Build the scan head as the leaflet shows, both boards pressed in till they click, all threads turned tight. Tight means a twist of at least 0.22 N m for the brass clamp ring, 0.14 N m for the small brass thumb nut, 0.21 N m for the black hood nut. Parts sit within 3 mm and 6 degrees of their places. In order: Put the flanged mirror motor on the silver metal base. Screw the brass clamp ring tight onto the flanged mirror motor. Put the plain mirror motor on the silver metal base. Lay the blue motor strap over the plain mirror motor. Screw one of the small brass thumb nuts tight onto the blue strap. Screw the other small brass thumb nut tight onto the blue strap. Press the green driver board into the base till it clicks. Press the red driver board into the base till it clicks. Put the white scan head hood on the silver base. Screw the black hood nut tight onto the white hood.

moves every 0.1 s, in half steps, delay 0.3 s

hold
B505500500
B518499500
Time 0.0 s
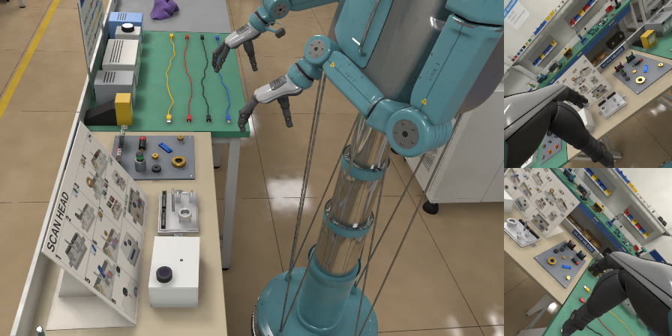C540 R502671574500600500402500482096t515488623i521606624m504606625e592604602 L523662488500600500598500518096t515512623i521394624m504394625e590621433

B532498500
B537497500
B531498499
B516499499
hold
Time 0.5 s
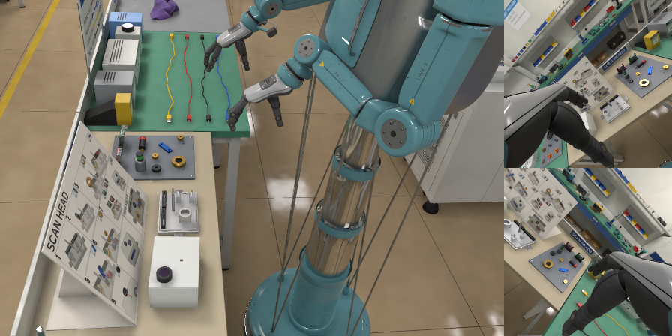C540 R490671572500600500402500482096t515488623i521606624m504606625e580604600 L511662487500600500598500518096t515512623i521394624m504394625e579621432

hold
hold
hold
hold
hold
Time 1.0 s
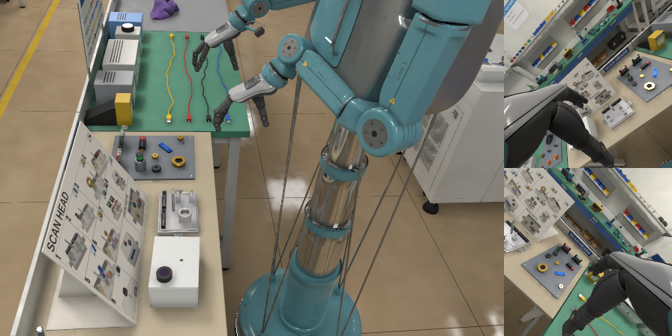C540 R488671572500600500402500482096t515488623i521606624m504606625e577604600 L508662487500600500598500518096t515512623i521394624m504394625e575621431

hold
hold
hold
hold
hold
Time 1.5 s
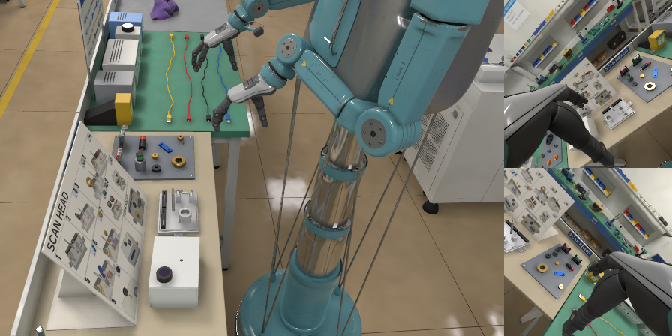C540 R487671572500600500402500482096t515488623i521606624m504606625e576604600 L508662487500600500598500518096t515512623i521394624m504394625e574621431

Ri501500500
Rm501500500
Ri502500500m502500500
Rm502500500
hold
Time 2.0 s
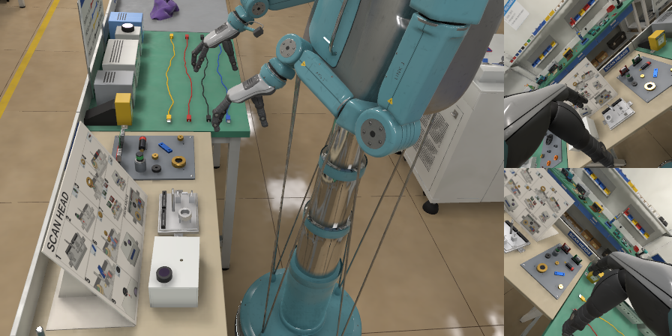C540 R487671572500600500402500482096t515488623i522605624m504606625e576604600 L507662487500600500598500518096t515512623i521394624m504394625e574621431

hold
hold
hold
R500490500t500504501i500493501m500496500 L500490500
R500476500t500509501i500487501m500490500 L500480500
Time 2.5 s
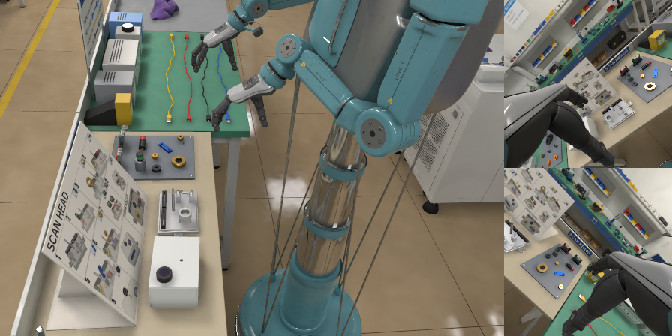C540 R487671572500600500402500482096t515488623i523606624m506606625e576604600 L507662487500600500598500518096t515512623i521394624m504394625e574621431

R498454499t500511501i501486501m500488500 L500480500
R498442499t500513500i501489500m500488500 L500490500
R499458497t500512500i500489500m500488500
Rt500512500i500489500m500488500
Rt500513500i500489500m500488500
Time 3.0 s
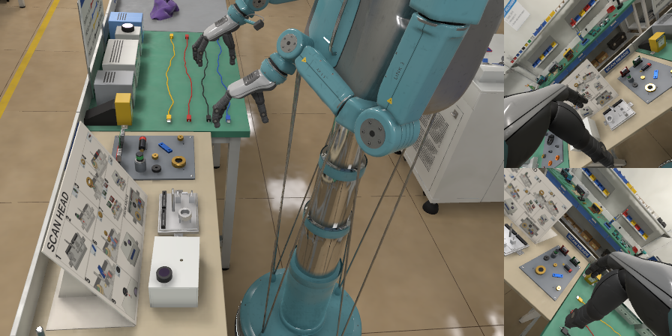C540 R487663572500600500402500482076t515500624i524590626m506594625e577602603 L507659487500600500598500518096t515512623i521394624m504394625e574621432

Rt500511500i500494500m500488500
Rt500509500i500495500m500495500
Rt500502500i500496500m500495500
Rt500503500
Rt500506499i500496499m500495499
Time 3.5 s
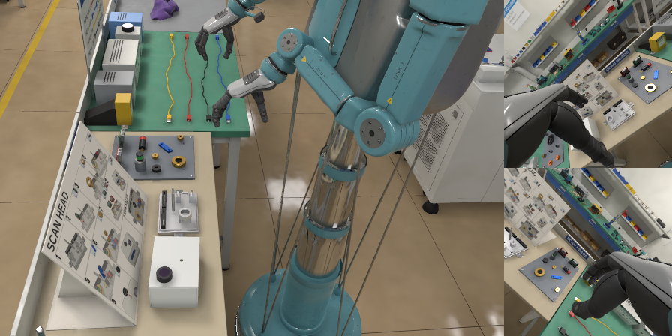C540 R487661572500600500402500482043t515518624i524576626m506576625e577601603 L507659487500600500598500518096t515512623i521394624m504394625e574621432

R499504502t500501500i500499500m500499500 L500504500
R499510502i500501500e499510502 L500512500e498512499
R500520500t500498500e499520502 L500520500e498522499
R500528500e500530500 L500528500e500530500
R500534500e500536500 L500534500e500536500
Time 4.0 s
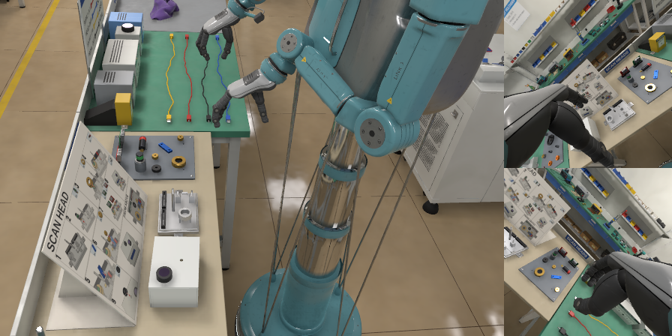C540 R486662572500600500402500482036t515521624i524572625m506572625e577602603 L507660487500600500598500518096t515512623i521394624m504394625e574622432

R500542500e500542500 L500542500e500542500
R500548500e500544500 L500548500e500544500
R500554500e499546497 L500554500e503544499
R500550500e499544497 L500550500e501542498
R500542500e500542500 L500542500e495540497
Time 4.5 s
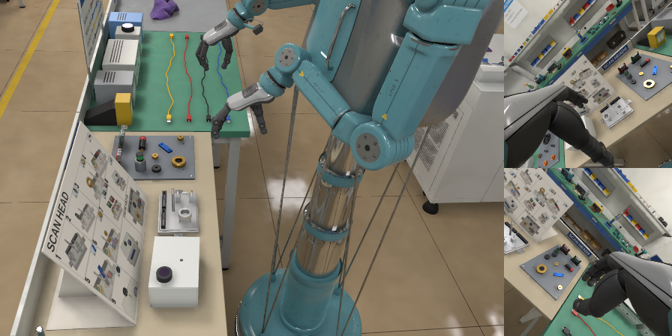C540 R486672572500600500402500482038t515520624i524573625m506573625e577612603 L507670487500600500598500518096t515512623i521394624m504394625e574632432

R500540500e500540500 L500540500e490540494
R500542500e500542500 L500542500e489540491
R500542500e500542500 L500542500e489540491
R500540500e500540500 L500540500e490540494
R500542500e500540500 L500542500e493540496
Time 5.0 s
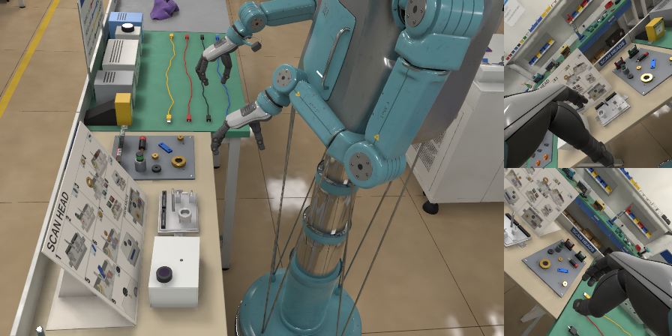C540 R486684572500600500402500482038t515520624i524573625m506573625e577623603 L507682487500600500598500518096t515512623i521394624m504394625e573643430

R500542500e500540500 L500542500e497542498
R500540500e500540500 L500540500e498542499
R500542500e500540500 L500542500e500542500
R500542500e500540500 L500542500e498542499
R500540500e500540500 L500540500e497542498
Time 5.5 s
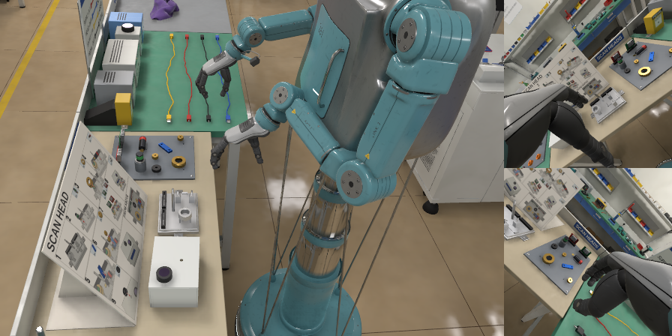C540 R486696572500600500402500482038t515520624i524573625m506573625e576634603 L507693487500600500598500518096t515512623i521394624m504394625e571654429

R500538500e500540500 L500538500e493540496
R500542500e500540500 L500544500e491540495
R500542500e500540500 L500544500e493542496
R500544500e500540500 L500544500501500498500e495542497
R500540500e500540500 L500542500e497542498
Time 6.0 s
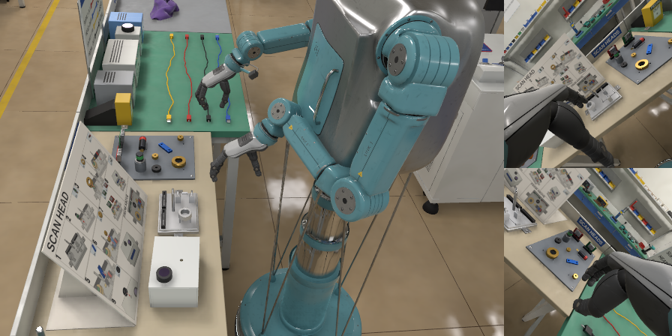C540 R486707572500600500402500482038t515520624i524573625m506573625e576645603 L507705487500600500598500518096t515512623i521394624m504394625e570665429

R502540501e500540500 L500544500e498542499
R502542501e500540500 L503546499499500497500e500544500
R500544500e498540499 L503548499e499544502
R500542500e497540501 L502546501501500498500e500544500
R500542500e497540501 L502546501501500498500e498544499
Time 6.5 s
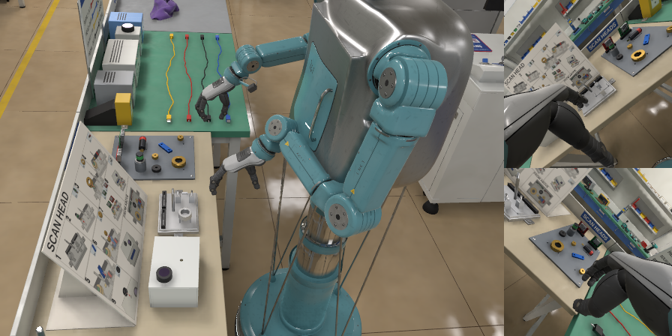C540 R487718572500600500402500482038t515520624i524573625m506573625e576656603 L507717487501600500598499518096t515512623i521394624m504394625e569676428

R500542500e498540499 L502548501e498544499
R500542500e498540499 L502548501499500497500e497544501
R500542500e498540499 L502550501500500496500e499544502
R500540500e498540499 L502548501e500544500
R498534499e499538502 L503540499501500498500e498544499
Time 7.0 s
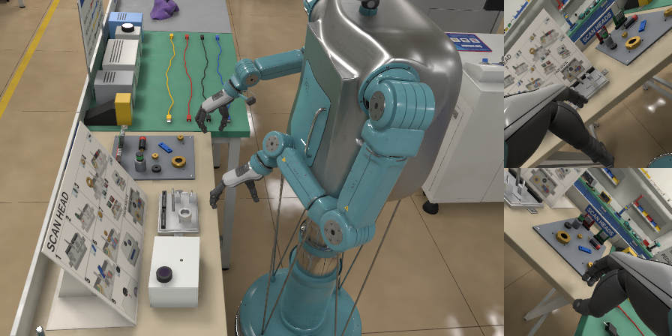C540 R487729572500600500402500482038t515520624i524573625m506573625e576666603 L508729487503600500598497518096t515512623i521394624m504394625e569688428

R500528500e499534502 L501530498501500498500e497540498
R500520500e499522502 L500522500e497528501
R500510500e500512500 L503520499e500514500
L503518499
Lm500497501
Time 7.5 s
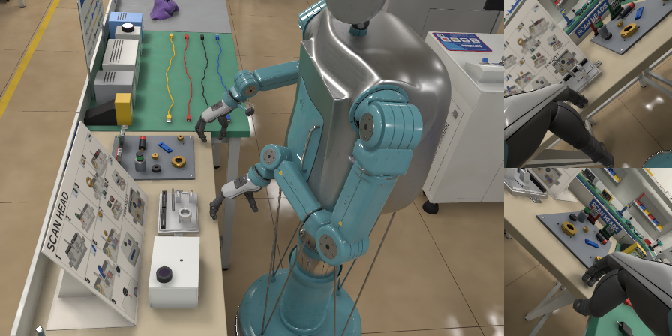C540 R487737572500600500402500482038t515520624i524573625m506573625e576675603 L508737487503600501598496518096t515512623i521394624m504395625e568698428

Lm500496501
Lm500495501
Lm500494501
R498498499
R498488499 Lm500493501
R498470499 Lm500492501
R497450498 Lm500491500
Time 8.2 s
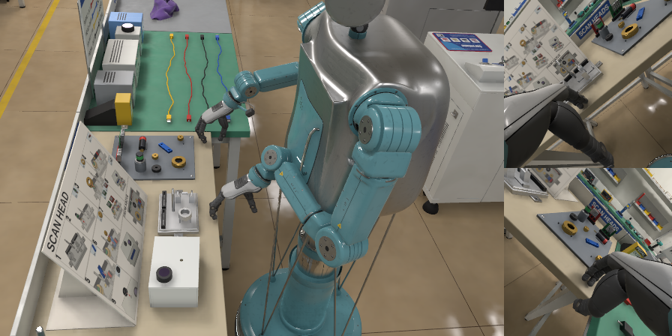C540 R487737572500600500402500482038t515520624i524573625m506573625e576676603 L508737487502600501598498518096t515512623i521394624m504397625e568699428

R490434494
R479430485 Lm500493500
R463432473
R443442456499496497500
R426456441499494497500 Lm500499500
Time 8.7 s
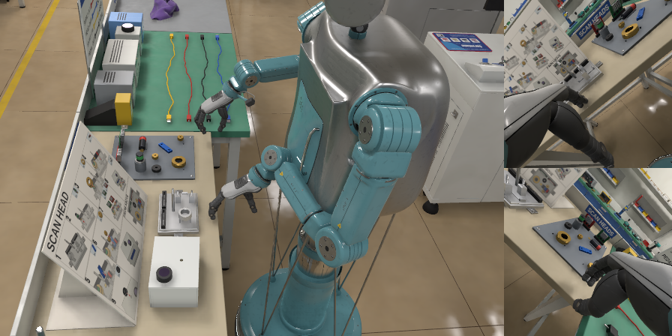C540 R485724570500600500402500482038t515520624i524573625m506573625e574673607 L508737487502600501598498518096t515512623i521394624m504391625e568699428

R414476434500494500500
R408490428500494500500 Lm500502501
R406498427500494500500 Lm500503501
R406500427499494502500 Lm500504502
R409500426499494502500 Lm500506502
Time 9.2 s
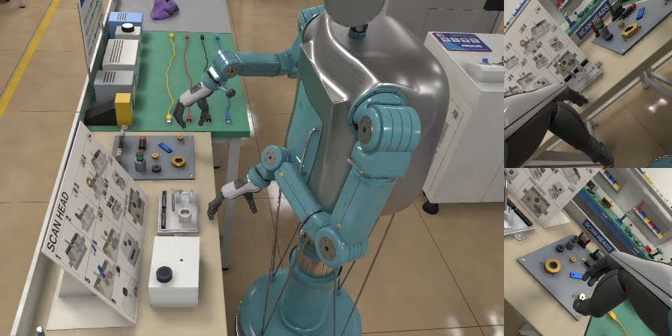C540 R466714555501600500402501478038t515520624i524573625m506573625e547680602 L508738487502600500598498518096t515512623i521394624m504388624e568699428

R411498427500494500500 Lm500506502
R412498430 Lm500508502
R422500439499496502500
R444500457499496502500 Lm501509502
R469500474 Lm501510502
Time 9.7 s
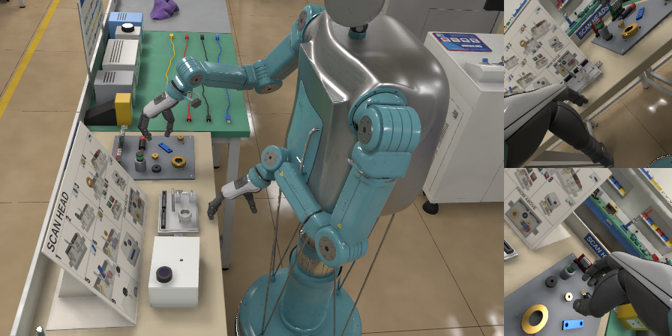C540 R442714537501600500404501474038t515520624i524573625m506573625e522684584 L507738487502600500598498518096t515512623i521394624m504389624e568699428

R486500489 Lm501511503
Lm501512503
Lm501513503
Lm501514503
Lm501515503
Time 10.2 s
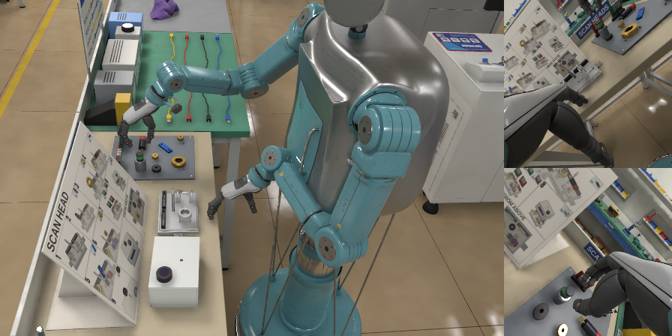C540 R434714531501600500404500472038t515520624i524573625m506573625e515683577 L507738487502600501598498518096t515512623i521394624m504389624e568699428

Lm501516503
Lm501517503
Lm501517503
hold
Lm501515502
R499504497
R501512494 Lm500514502
R503526488
R503540483 Lm500512503
R504544486 Lm500511503
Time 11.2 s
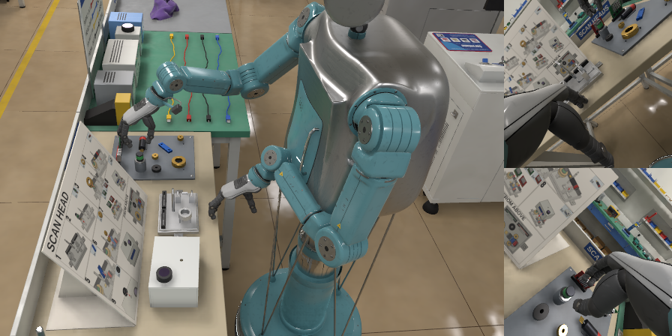C540 R434715530501600500404501472038t515520624i524573625m506573625e516684577 L507738487501600500598499518096t515512623i521394624m504396625e568699428

R502536492
R501524498 Lm500509502
R498512499 Lm500509502
Lm500508502
hold
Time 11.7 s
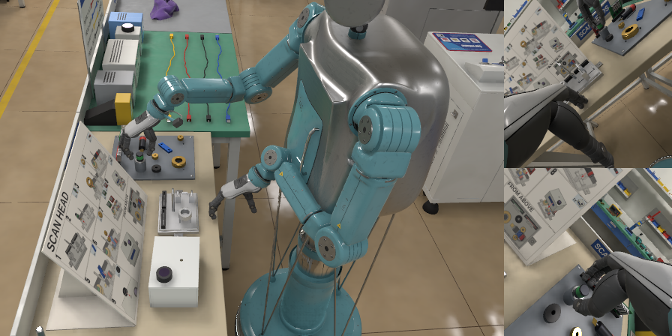C540 R435724527501600500404501472038t515520624i524573625m506573625e518686574 L507737487501600500598499518096t515512623i521394624m504396626e568699428

Lm500507502
Rt500505500i500495500m500495500
Lm500506502
Ri500495500m500495500 Lm500505502
Rt500504500i500495500m500495500
Ri500495500m500495500 Lm500504502
Rt500503500i500495500m500495500
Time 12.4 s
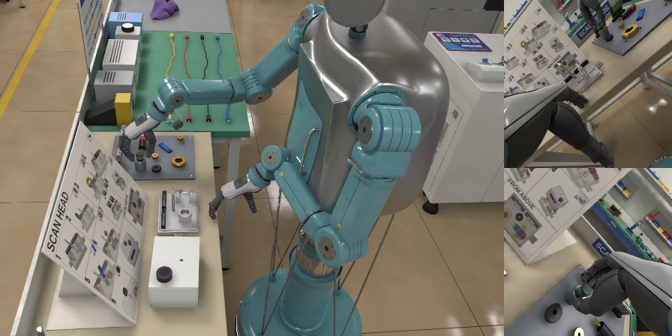C540 R435725527501600500404500472029t515524624i524569625m506569625e518686574 L507737487501600500598499518096t515512623i521394624m504396626e568699428

Rt500504500i500495500m500495500 Lm499503502
Ri500495500m500495500
Rt500504500i500494500m500500499 Lm499502502
Rt500501500i500498500m500498499 Lm499502501
Rt500507498i499497498m500495498 Lm499501501
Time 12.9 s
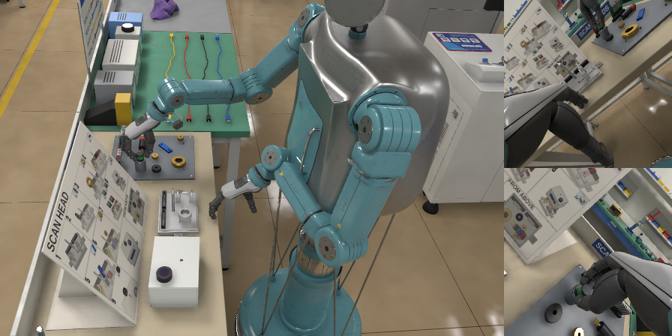C540 R435725527500600500404500472018t515529624i524562626m506562626e518686574 L507737487501600500598499518096t515512623i521394624m504396626e568699428

Rt501511497i498495498m500493498
Lm499500501
Rm500493497
Rt500510497i499494498 Lm499500501
Lm499499501
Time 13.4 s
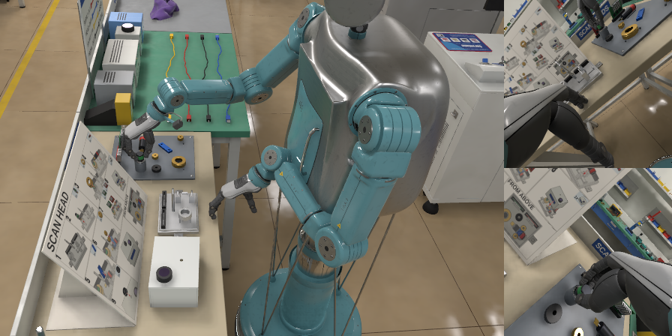C540 R435725527500600500404500472015t516531624i524560625m506561626e518686574 L507737487501600500598499518096t515512623i521394624m504396626e568699428

Rm500494498
R500496500
R500486500 Lm499498501
R499468502
R499446502 Lm499497501
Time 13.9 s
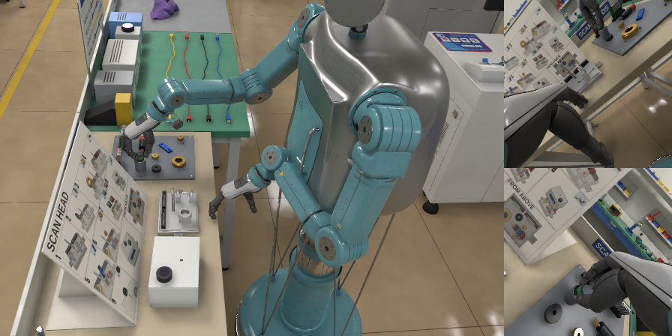C540 R435725527500600500404500472014t516531624i524559625m507561625e518686574 L507737487501600500598499518096t515512623i521394624m504396625e568699428

R499430497
R502422492 Lm499497501
R511424481500496500500t500512496m499493497 Lm499497501
R525428463500490500500t500514496i499494498m499492497 Lm499496501
R539442444500484500500t501515496i499493498
